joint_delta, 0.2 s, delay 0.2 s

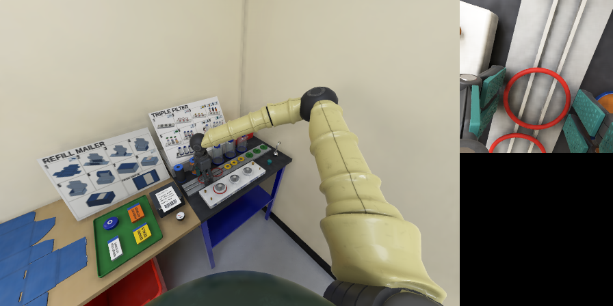R joints 106 29 58 103 100 64 -43, 720 -52 834, 0 0 -100, 93 37 0, 76. Torso joints 606. Base. Head -16 39. Camera 132 -25 1466, 75 -22 -63, -28 -96 0

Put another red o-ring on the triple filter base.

R500500500500500500505490 B500500500
